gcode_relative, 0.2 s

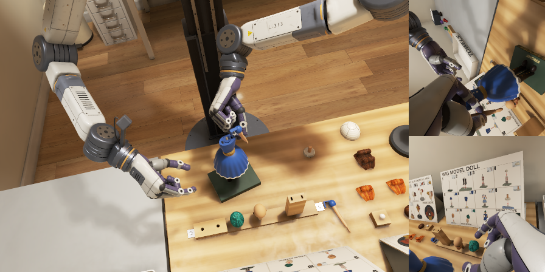R 506 -142 192, -7 82 -57, 100 9 0, 29, tips 15 16 124, 15 77 125, 6 44 74, -10 40 66, -21 40 59. L 425 6 213, 75 32 -58, -23 95 23, 0, tips 16 -36 124, 17 -53 126, 7 -45 63, -10 -43 56, -22 -42 51. Base. Camera 855 -56 861, -57 -3 -82, 16 97 -15

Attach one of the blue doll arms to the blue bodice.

T1 G91 G1 X0.0 Y0.0 Z0.0 A0.0 B0.0 C0.0 S28.5
T2 G91 G1 X-1.2 Y0.3 Z-4.3 A0.5 B0.0 C0.5 S0.0
